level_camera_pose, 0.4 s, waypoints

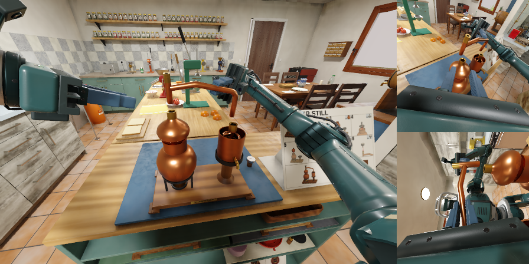R 49 82 368, -61 -7 -79, -25 96 11, 14. L -146 81 257, 62 40 68, 74 0 -67, 33. Base. Head -17 31. Camera 457, 0 51 86, 100 0 0
R512521342439493421475596511014 L463520314562540568574500433033 B500500500 E500500

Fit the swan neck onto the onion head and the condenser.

R513522341442484420478597497000
